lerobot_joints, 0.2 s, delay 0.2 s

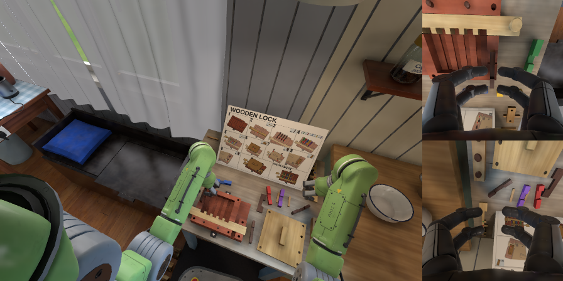R joints 14 10 0 111 123 144 19, 488 -300 962, 17 -4 -98, 1 100 -4, 30, tips 18 -23 130, 18 23 131, -18 23 131, -18 -23 130. L joints -11 -15 39 80 48 -131 -39, 440 131 896, 0 0 -100, 12 99 0, 15, tips 18 16 131, 18 -16 131, -18 -16 131, -18 16 131. Torso joints 822. Base. Camera 107 18 1663, 61 15 -78, 24 -97 0
{"right_j1.pos": 14.1, "right_j2.pos": 10.1, "right_j3.pos": 0.1, "right_j4.pos": 110.8, "right_j5.pos": 122.7, "right_j6.pos": 144.2, "right_j7.pos": 18.8, "right_grip.pos": 24, "right_thumb_x.pos": 18.4, "right_thumb_y.pos": -23.0, "right_thumb_z.pos": 130.2, "right_index_x.pos": 18.4, "right_index_y.pos": 22.8, "right_index_z.pos": 130.6, "right_middle_x.pos": -18.4, "right_middle_y.pos": 22.8, "right_middle_z.pos": 130.6, "right_ring_x.pos": -18.4, "right_ring_y.pos": -23.0, "right_ring_z.pos": 130.3, "left_j1.pos": -10.6, "left_j2.pos": -14.9, "left_j3.pos": 39.5, "left_j4.pos": 79.6, "left_j5.pos": 47.7, "left_j6.pos": -131.4, "left_j7.pos": -38.6, "left_grip.pos": 12, "left_thumb_x.pos": 18.1, "left_thumb_y.pos": 15.6, "left_thumb_z.pos": 130.8, "left_index_x.pos": 18.4, "left_index_y.pos": -15.7, "left_index_z.pos": 130.7, "left_middle_x.pos": -18.4, "left_middle_y.pos": -15.9, "left_middle_z.pos": 130.8, "left_ring_x.pos": -18.4, "left_ring_y.pos": 15.8, "left_ring_z.pos": 130.8, "t1.pos": 822.1, "forward.pos": 0.0, "left.pos": 0.0, "turn_left.pos": 0.0}

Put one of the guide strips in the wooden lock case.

{"right_j1.pos": 14.1, "right_j2.pos": 10.1, "right_j3.pos": 0.1, "right_j4.pos": 110.8, "right_j5.pos": 122.7, "right_j6.pos": 144.2, "right_j7.pos": 18.8, "right_grip.pos": 24, "right_thumb_x.pos": 18.4, "right_thumb_y.pos": -22.9, "right_thumb_z.pos": 130.2, "right_index_x.pos": 18.4, "right_index_y.pos": 23.4, "right_index_z.pos": 130.4, "right_middle_x.pos": -18.4, "right_middle_y.pos": 23.4, "right_middle_z.pos": 130.4, "right_ring_x.pos": -18.4, "right_ring_y.pos": -22.5, "right_ring_z.pos": 129.9, "left_j1.pos": -10.3, "left_j2.pos": -13.9, "left_j3.pos": 36.1, "left_j4.pos": 79.1, "left_j5.pos": 44.9, "left_j6.pos": -126.3, "left_j7.pos": -42.5, "left_grip.pos": 12, "left_thumb_x.pos": 18.1, "left_thumb_y.pos": 16.1, "left_thumb_z.pos": 130.1, "left_index_x.pos": 18.4, "left_index_y.pos": -15.9, "left_index_z.pos": 130.8, "left_middle_x.pos": -18.4, "left_middle_y.pos": -16.2, "left_middle_z.pos": 131.0, "left_ring_x.pos": -18.4, "left_ring_y.pos": 16.1, "left_ring_z.pos": 130.9, "t1.pos": 822.1, "forward.pos": 0.0, "left.pos": 0.0, "turn_left.pos": 0.0}
